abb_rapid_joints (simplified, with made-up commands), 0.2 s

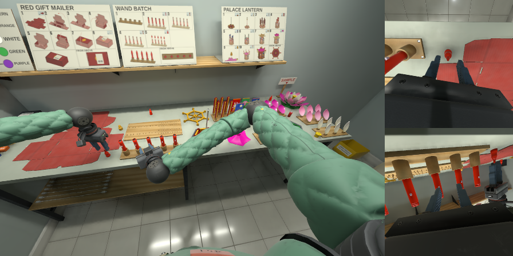R joints 77 19 -109 129 -7 -86 99, 594 165 98, 86 40 -32, -42 91 0, 36. L joints 98 69 -112 117 85 -75 36, 654 404 69, 0 0 -100, 21 98 0, 40. Torso joints 627. Base. Camera 145 -7 613, 74 -11 -67, -15 -99 0
T_ROB_R: MoveAbsJ [77.5,18.5,-109.4,128.7,-6.5,-86.3,99.1], v10, fine, tool0;
T_ROB_R: g_MoveTo 36.5;
T_ROB_L: MoveAbsJ [97.8,69.0,-112.3,117.2,85.0,-75.1,36.2], v10, fine, tool0;
T_ROB_L: g_MoveTo 40.3;
Set_torso [627.0];
Set_base [0.0,0.0,0.0];

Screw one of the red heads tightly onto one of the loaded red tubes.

T_ROB_R: MoveAbsJ [76.3,14.9,-109.0,125.8,-6.7,-87.3,99.3], v200, fine, tool0;
T_ROB_L: MoveAbsJ [97.7,69.0,-112.3,117.2,85.0,-75.1,36.4], v10, fine, tool0;
Set_base [-0.1,0.0,0.0];
